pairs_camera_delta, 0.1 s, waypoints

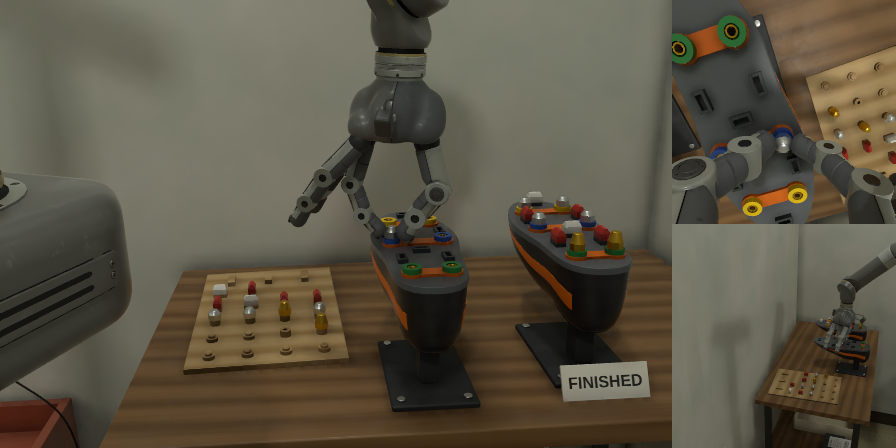R 68 -2 827, -3 95 31, -96 -12 27, 13, tips 0 -20 176, 30 111 167, 0 16 178, -30 112 167. Base. Camera 427, -3 -95 -30

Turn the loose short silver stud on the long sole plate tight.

position x=+0 y=+0 z=+0 rotation rx=+0.5 ry=+14.2 rz=+4.4 grip=-13 thumb thumb_x=+0 thumb_y=+4 thumb_z=-2 index index_x=+0 index_y=+0 index_z=+0 middle middle_x=+0 middle_y=-5 middle_z=-2 ring ring_x=+0 ring_y=-1 ring_z=+0 | base forward=+0 left=+0 turn_left=+0.0
